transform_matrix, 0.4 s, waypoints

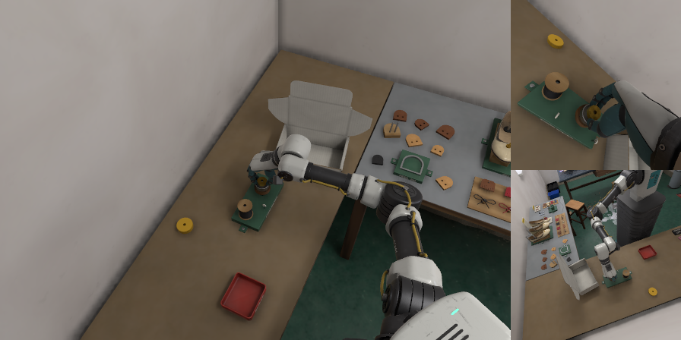R 463 -592 888, 0 0 -100, 100 -8 0, 25, tips 14 28 124, 24 67 126, 6 68 125, -10 41 56, -22 42 51. Base. Camera 204 145 2051, 21 -54 -82, -95 -30 -4
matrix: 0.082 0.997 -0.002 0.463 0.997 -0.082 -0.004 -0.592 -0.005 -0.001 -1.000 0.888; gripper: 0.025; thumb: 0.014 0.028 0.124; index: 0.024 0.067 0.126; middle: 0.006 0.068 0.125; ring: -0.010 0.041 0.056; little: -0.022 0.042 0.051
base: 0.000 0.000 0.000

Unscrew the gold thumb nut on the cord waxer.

matrix: -0.487 0.873 0.001 0.464 0.873 0.487 0.005 -0.593 0.004 0.003 -1.000 0.888; gripper: 0.010; thumb: 0.015 0.041 0.120; index: 0.023 0.058 0.124; middle: 0.006 0.061 0.123; little: -0.021 0.042 0.051
